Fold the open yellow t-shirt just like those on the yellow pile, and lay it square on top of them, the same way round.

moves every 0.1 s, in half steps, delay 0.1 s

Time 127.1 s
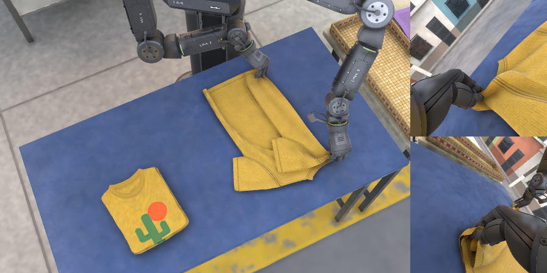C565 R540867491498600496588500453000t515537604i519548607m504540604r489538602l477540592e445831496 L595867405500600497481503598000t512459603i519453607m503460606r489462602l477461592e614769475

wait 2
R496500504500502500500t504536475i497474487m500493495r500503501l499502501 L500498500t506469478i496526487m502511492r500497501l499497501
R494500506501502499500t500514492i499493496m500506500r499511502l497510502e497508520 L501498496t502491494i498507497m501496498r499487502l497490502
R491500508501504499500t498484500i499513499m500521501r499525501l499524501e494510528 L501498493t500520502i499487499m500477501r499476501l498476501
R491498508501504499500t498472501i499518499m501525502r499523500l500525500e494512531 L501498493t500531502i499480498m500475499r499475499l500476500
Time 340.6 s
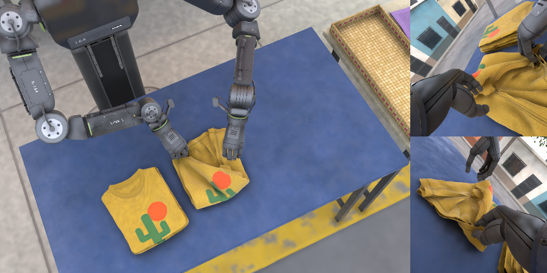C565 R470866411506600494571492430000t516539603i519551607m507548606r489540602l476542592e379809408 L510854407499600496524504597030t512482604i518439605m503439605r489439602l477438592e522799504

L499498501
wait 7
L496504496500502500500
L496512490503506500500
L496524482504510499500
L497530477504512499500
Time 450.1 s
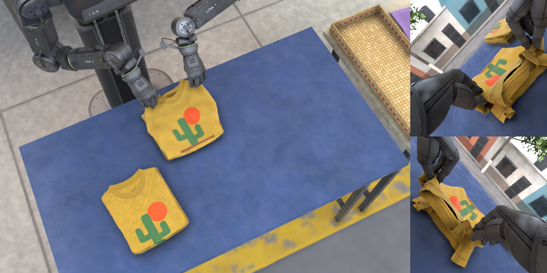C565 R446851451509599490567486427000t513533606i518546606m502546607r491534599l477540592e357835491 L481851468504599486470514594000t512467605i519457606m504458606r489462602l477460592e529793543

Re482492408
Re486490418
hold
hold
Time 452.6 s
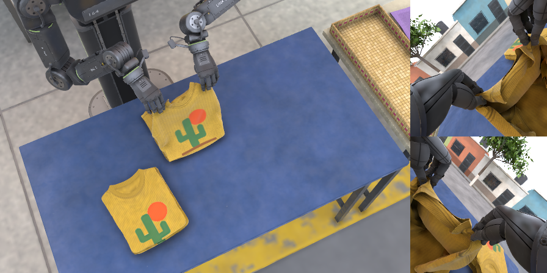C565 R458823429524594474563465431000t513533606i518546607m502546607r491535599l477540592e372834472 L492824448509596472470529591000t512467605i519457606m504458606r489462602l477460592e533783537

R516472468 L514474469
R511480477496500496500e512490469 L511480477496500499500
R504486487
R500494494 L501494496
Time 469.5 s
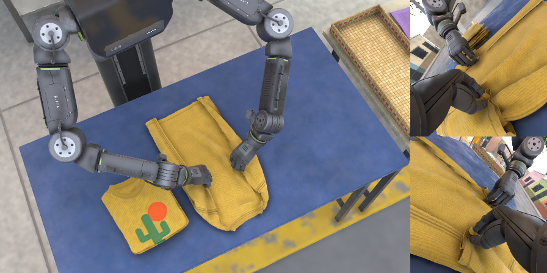C565 R485869387501600501593499538007t513529605i518547606m503549605r489549602l476549592e394805392 L519869403498600498579503562009t513473604i518451605m503452605r490449602l477450591e546791481

R494500500t500507500i500493499m500495500r500495500l501495500 Lt500496500i500505500m500506500r500504500l500504500
Rt500508500i500492498m500494500r500495500l500495500 Lt500496500i500506500m500506500r500504500l500504500
Rt500509499m500494500r500495500l500495500 Lt500495500i500506499m500506500r500504500l500504500
Rt500506499i499496499m500494499r500495500l500496500 Lt500494500i500506498m500506499r500504500l500504500
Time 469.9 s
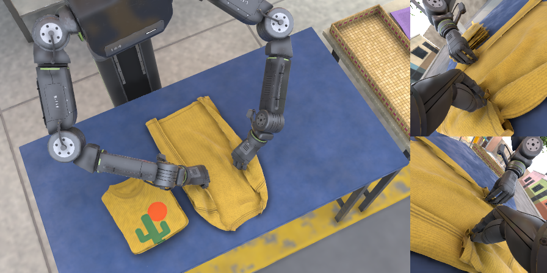C565 R484869387501600501593499538000t512532606i518544606m503544606r489543602l477543592e394805392 L519869404497600498579503562001t513470605i518456606m503457606r490454602l477455591e546791482

Rt502523492i498487495m501493497r500496500 L499498501t500493499i500506498r500504500l500504500
Rt505539480i496478489m501488493 Lt501488496i499506498m501506497r500506500l500504500
Rt508550467i495471483m502485490 Lt503471486i498515493m501510494
Lt506458473i497523487m502515491
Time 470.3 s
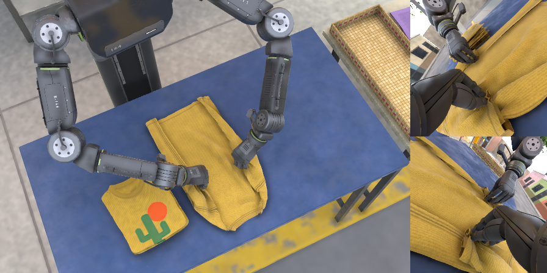C565 R484869387501600501593499538000t513534606i519543606m505543607r489539602l477540592e394805392 L519869404498600498579503562000t513470606i518457606m503459607r489459602l477459592e546791482

Lt507455469i497526485m501516490
R499500501m502485491
Rt508546468 Lt506457470
R499498501 L499498501
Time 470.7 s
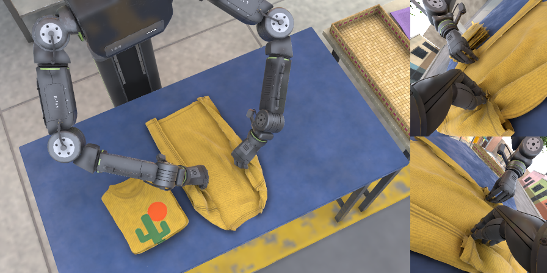C565 R484869387501600501593499538000t513536605i519544606m502542606r489539602l477540592e394805392 L519869404498600498579503562000t513466604i518457606m503461606r490462602l477460591e546791482

R499494501 L500494500
R497488500501502499500 L500488500500498500500e503488497
R497480500500504497500 L501480501500496500500
R496472499501506496500 L501474501500494500500
R496466496500508497500 L501468501500492500500
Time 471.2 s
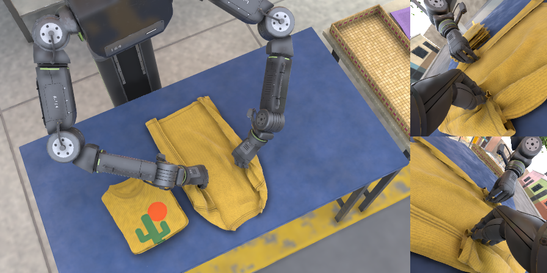C565 R484868387501600501593498537000t513537605i519544606m502542606r489539602l477540592e393804391 L519868403497600498578503562000t513466604i518457606m503462606r490462602l477460591e546789482

R496460493500508497500 L504462499499490501500
R496458490501510499500 L507460499499490501500
R494460489503510497500 L509460497499490501500
R496466490501510499500 L507466499499490501500
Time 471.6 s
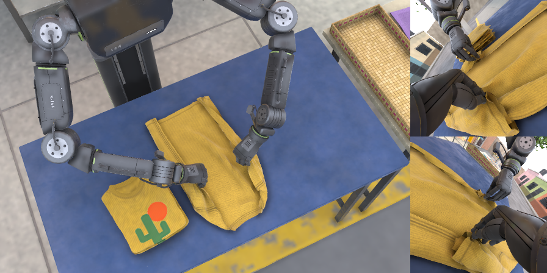C565 R484862386503600501595497532000t513537605i519544606m502542606r489539602l477540592e390802390 L520862403497600497575504566000t513466604i518457606m503462606r490462602l477460591e549786484

R496472490500508497500 L506470497499492501500
R497476491500506497500 L504478499499494501500
R497482494t508542470i495474484 L503484500
R499490499500502500500 L500490500500498500500
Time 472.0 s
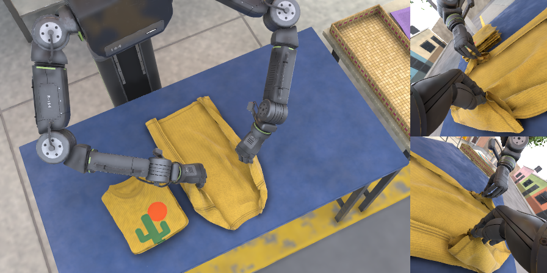C565 R483857384504600502596495527000t513542604i519540605m502545607r489539602l477540592e388800389 L522857403497600496571505570000t513466604i518457606m503462606r490462602l477460591e550783485

R499496501500502500500
R499498501 L499498501
hold
hold
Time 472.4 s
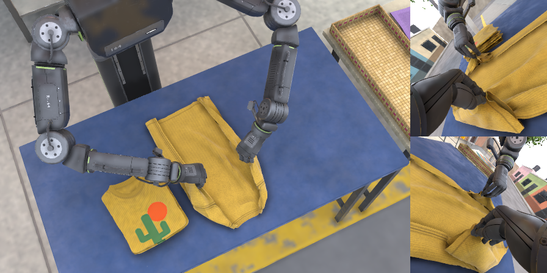C565 R483856384505600502596495526000t512543603i519540605m501545607r489539602l477540592e388800388 L522856403496600496571505571000t513466604i518457606m503462606r490462602l477460591e550782486

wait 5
R499496499500502500500 L499496501500498500500
R500494497500506500500 L500494500499494501500
R499490493500510497500 L501490499499490501500
R497486491500514497500 L503488497497486503500
R497482486501518496500 L504482496497482503500
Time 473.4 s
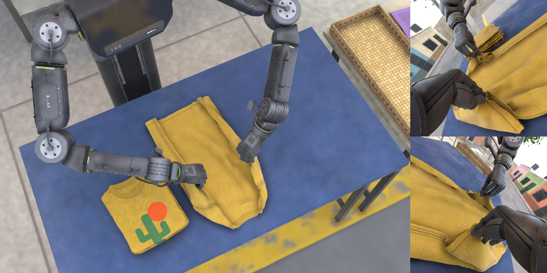C565 R484855383505600502597495523000t512543603i519540605m501545607r489539602l477540592e387800388 L522855402496600496569506572000t513466604i518457606m503462606r490462602l477460591e551782486

R496476482501522496500 L506478494496480501500e508478506
R496472476500522494500 L509474492496478501500e508478503
R495470472500522494500 L511470492494478503500
R493468467499520493500 L518468490494480503500
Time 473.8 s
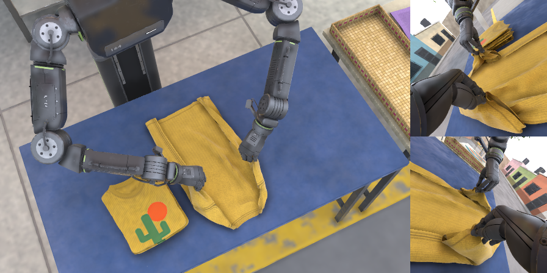C565 R483852380508600502599492512000t512543603i519540605m501545607r489539602l477540592e385799388 L524852401495600493560508579000t513466604i518457606m503462605r490462602l477460591e552779488

R492466466500520494500 L523466492494480503500
R488462462499520493500 L530462490494480503500
R486460457500520494500 L534460489494480503500
R485456453499520493500 L541456490494480503500
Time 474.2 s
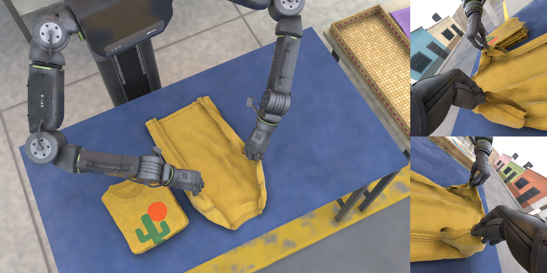C565 R482846374511599500599489500000t512543603i519540605m501545607r489539602l477540592e382798387 L527847399495599490550512586000t513466604i518457606m503462605r490462602l477460591e553776490

R483456452500518494500 L544454490494480503500
R482458453500516494500 L544456490494482503500
R485462459500514494500e489478491 L541460490496484501500
R486470466499512496500 L533468493496488501500
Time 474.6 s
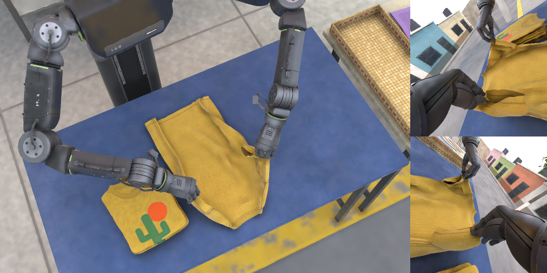C565 R480839365515599499598485489000t512543603i519540605m501545607r489539602l477540592e378795386 L535839397494599486539515591000t513465604i518457606m503462605r490462602l477460591e554773493

R489476474499510496500 L525474495497492500500t507460471
R493486484
Lm502512492
L500496500500498500500
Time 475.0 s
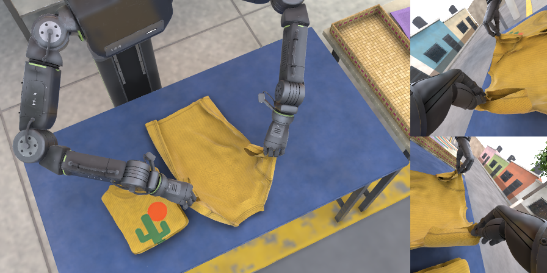C565 R478835360517599497597483483000t512543603i519540605m501545607r489539602l477540592e376792385 L540835395494599484534517592000t513465604i518457606m503462605r490462602l477460591e555772494

R499498501 L499498501
hold
Lm502513492
hold
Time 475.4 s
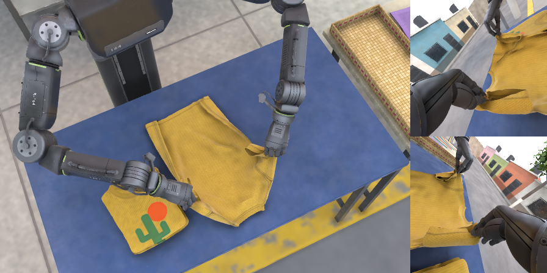C565 R478834360517598497597483483000t512543603i519540605m501545607r489539602l477540592e376792385 L540835395494599484533517593000t513465604i518457606m503462606r490462602l477460591e555771494

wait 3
R504496507 L499498501
R511492511501502501500 L500498503
R522488520 L503500506
R531486526500504503500 L506502506
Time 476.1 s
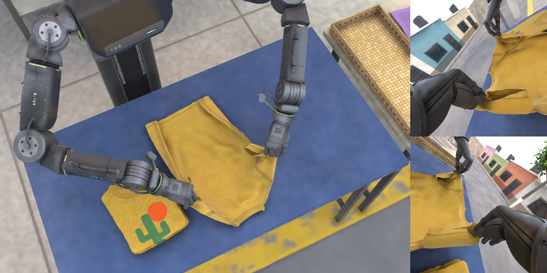C565 R479834361517599498597483482000t512543603i519540605m501545607r489539602l477540592e377792385 L540835395494599484534517593000t513465604i518457606m503462606r490462602l477460591e555771494

R539486534500506503500 L507502507500498500500
R545488537 L510504507
R548490540500506503500i495476485 L510504507500496500500
R548492540500508503500 L508504509
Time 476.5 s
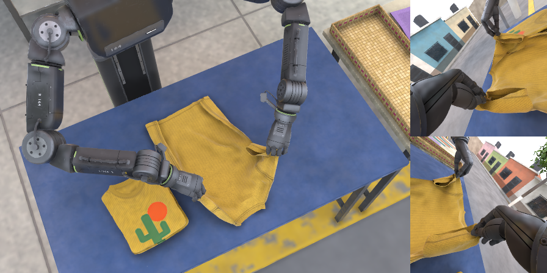C565 R486832366515599498597485480000t512544603i519540605m501545607r489539602l477540592e382793385 L542836396494599484533517593000t513465604i518457606m503462606r490462602l477460591e555772495

R546494541500508503500 L508504509501498499500
R544496541500508503500 L508504509501498499500
R541500541 L510504507
R539504540501506501500 L510504507501496499500
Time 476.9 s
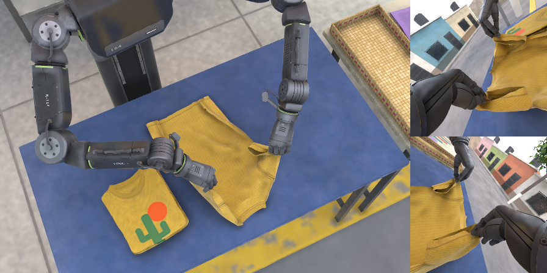C565 R494831373513599497596487475000t512544603i519540605m501545607r489539602l477540592e390795385 L544837398495599485531516594000t513465604i518457606m503462606r490462602l477460591e555772495

R538514541501506501500 L508504509
R535524541500506503500 L508502509
R534534543500506503500 L508502509500498500500
R531542543500506503500 L510502507
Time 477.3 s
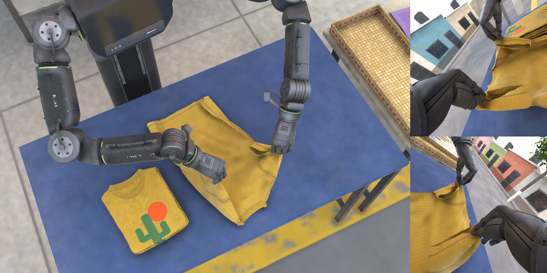C565 R501834379511599497595488472000t512544603i519540605m501545607r489539602l477540592e398798388 L546837399496599485530516594000t513465604i518457606m503462606r490462602l477460591e555772496

R529546541500506503500 L510504507503496500500
R529552538500506503500 L510504507
R528552534500506503500 L508504509
R527554530501506501500e537520526 L508504509500498500500
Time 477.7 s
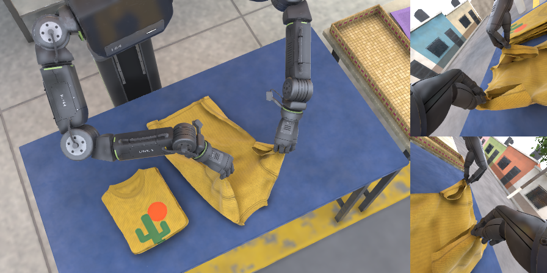C565 R507842386509600497594490468000t512544603i519540605m501545607r489539602l477540592e404802392 L548838400496599486528515595000t513465604i518457606m503462606r490462602l477460591e555773497

R527552524501506501500 L508504509
R527552521500508503500 L508502506501496499500
R525554517501508504500 L508502506
R524554513501510504500 L507502507
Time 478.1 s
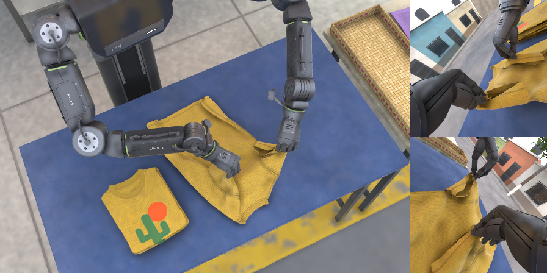C565 R512852390507600498593492465000t512544603i519540605m501545607r489539602l477540592e410806396 L550839401496599486527514595000t513465604i518457606m503462606r490462602l477460591e555773498

R520550509500510503500 L507504507e500498500
R517544509500510503500 L507502507500498500500
R511534506
R507524504500506500500 L501500504
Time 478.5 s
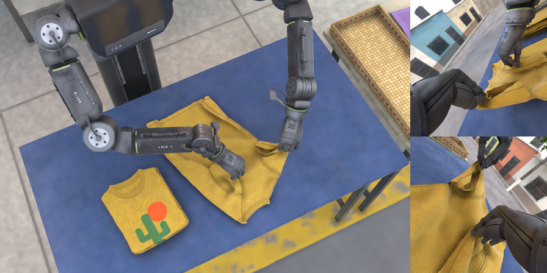C565 R516861392505600498591495459000t513544603i519540605m501545607r489539602l477540592e416808401 L552840402496599487526514596000t513465604i518457606m503462606r490462602l477460591e555773498

R501514501
hold
R499500501500500500500
hold
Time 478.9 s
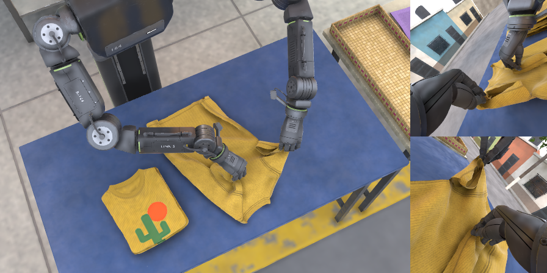C565 R517863392505600498591495458000t513544603i519540605m501545607r489539602l477540592e418809404 L552841402496599487526514596000t513465604i518457606m503462606r490462602l477460591e555773499

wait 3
R497498500
hold
hold
R494490497
R492482494500498500500
R485470490499496499500 L497498500
R482460487500494497500
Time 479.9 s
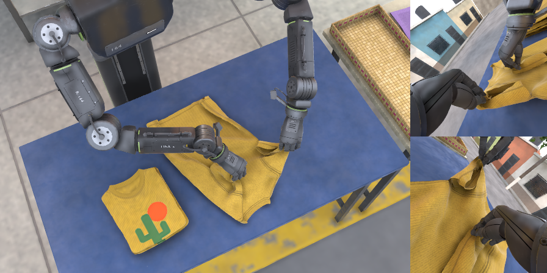C565 R516862391505600498591495458000t513544603i519540605m501545607r489539602l477540592e418809403 L552841402496599487526514596000t513465604i518457606m503462606r490462602l477460591e555773499

R475450480499492496500 L496498499
R470444476499490496500 L494500500
R465444473499490496500i495476485e461474460 L494500500
R462446470499490496500 L494500500
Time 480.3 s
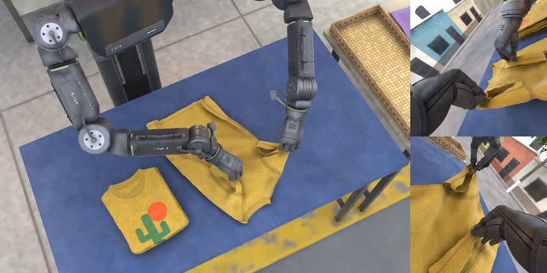C565 R513855388507600498592493462000t513544603i519540605m501545607r489539602l477540592e413807398 L552841402496599487526514596000t513465604i518457606m503462606r490462602l477460591e555773498

R459448467499490496500 L496500499
R458448466500492497500
R454448464500492497500 L496500499
R451450461500492497500
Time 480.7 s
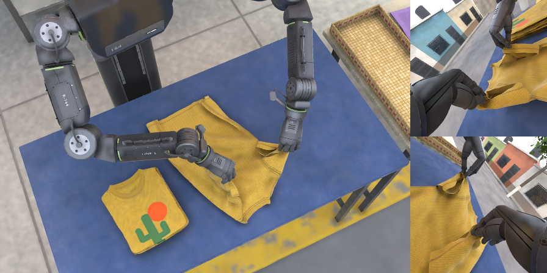C565 R507846383509600497594490468000t513544603i519540605m501545607r489539602l477540592e405803392 L552841402496599487526514596000t513465604i518457606m503462606r490462602l477460591e555773498

R448456459499494496500 L494500500
R445462459499494496500 L494498500
R445470459499494496500 L493500499
R445478459499492496500
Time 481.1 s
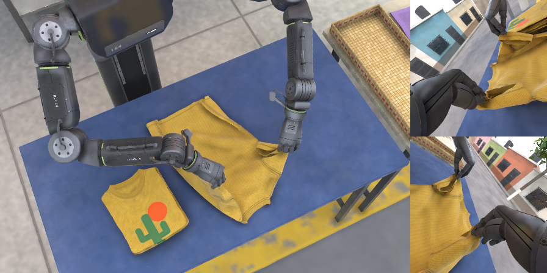C565 R498838376511599497595488471000t513544603i519540605m501545607r489539602l477540592e396799388 L551841401496599487526514596000t513465604i518457606m503462606r490462602l477460591e555773498

R444488460500492497500 L496500499
R442494459500492497500 L496500499
R442496459500494497500
R441498457500494497500 L496500499
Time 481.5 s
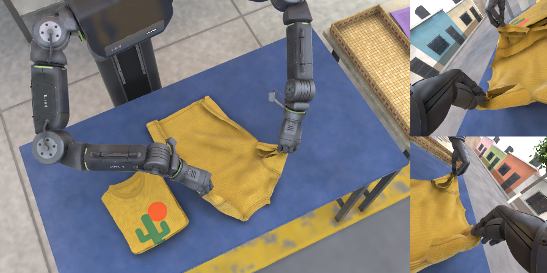C565 R489835369513599497596486476000t513544603i519540605m501545607r489539602l477540592e387796386 L551842401496599487526514596000t513465604i518457606m503462606r490462602l477460591e555773497

R439500459500492497500
R439500459500492497500e452480497 L496500499
R444500463500494497500e458480497
R451498467499496499500t507537472
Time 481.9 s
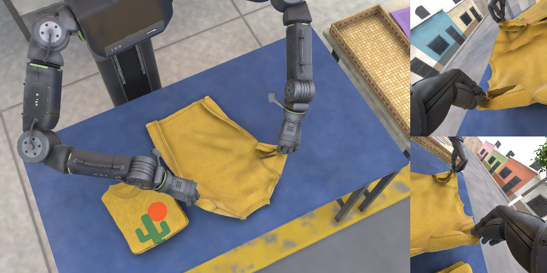C565 R480835362515599498597484480000t513544603i519540605m501545607r489539602l477540592e378793385 L551842401496599487526514596000t513465604i518457606m503462606r490462602l477460591e555774497

R461498474499496499500
R470498481
R482498490
hold
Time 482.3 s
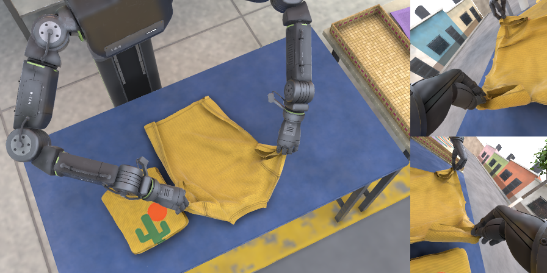C565 R472835357516599497597483482000t512544603i519540605m501545607r489539602l477540592e372791385 L550842400496599487526514596000t513465604i518457606m503462606r490462602l477460591e555774497

hold
hold
L496498501
hold
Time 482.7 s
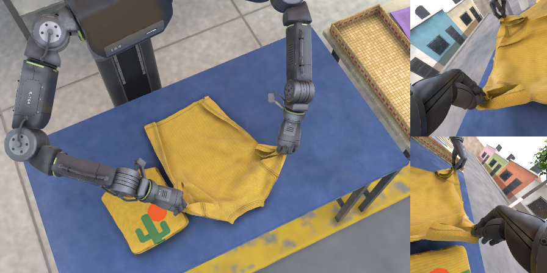C565 R471835356516599497597483483000t512544603i519540605m501545607r489539602l477540592e371790385 L550842400496599487526514596000t513465604i518457606m503462606r490462602l477460591e555774497

hold
R500500503 L499498501
hold
hold
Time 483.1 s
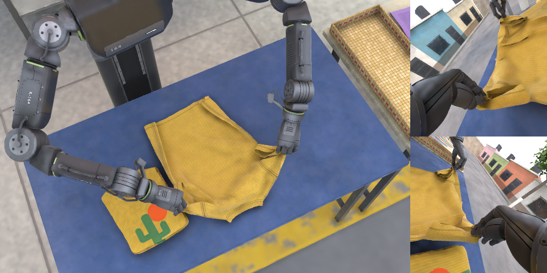C565 R471835356516599497597483483000t512544603i519540605m501545607r489539602l477540592e372790385 L550842400496599487526514596000t513465604i518457606m503462606r490462602l477460591e555774497

hold
R497498503
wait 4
R506496503 L492492497
R513494507 L487486493
